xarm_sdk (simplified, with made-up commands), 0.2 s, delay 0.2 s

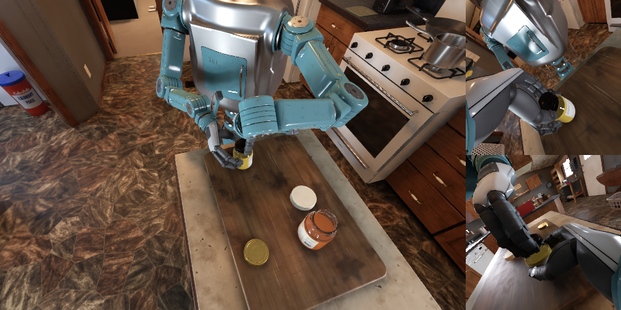R 442 242 65, -16 93 -34, 99 17 0, 52, tips 16 13 124, 20 80 125, 4 80 125. L 440 244 112, 0 -1 -100, 74 67 0, 42, tips 16 -17 124, 22 -74 125, 4 -74 125. Camera 818 404 576, -55 -28 -79, -48 88 2
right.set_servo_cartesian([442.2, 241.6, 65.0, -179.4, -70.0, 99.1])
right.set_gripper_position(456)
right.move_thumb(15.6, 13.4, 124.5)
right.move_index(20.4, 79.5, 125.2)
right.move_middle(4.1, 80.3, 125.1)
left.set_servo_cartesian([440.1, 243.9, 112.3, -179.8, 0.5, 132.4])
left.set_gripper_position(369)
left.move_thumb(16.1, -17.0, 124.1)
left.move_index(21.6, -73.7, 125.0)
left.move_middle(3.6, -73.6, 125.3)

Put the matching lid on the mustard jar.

right.set_servo_cartesian([442.4, 242.3, 64.5, -179.6, -70.0, 99.4])
right.set_gripper_position(324)
right.move_thumb(17.0, 51.3, 113.6)
right.move_index(20.1, 55.3, 120.1)
right.move_middle(4.2, 66.4, 122.0)
left.set_servo_cartesian([441.7, 244.0, 110.0, -180.2, 0.2, 85.1])
left.set_gripper_position(237)
left.move_thumb(17.4, -53.1, 112.5)
left.move_index(20.2, -49.7, 118.1)
left.move_middle(4.6, -59.7, 121.2)
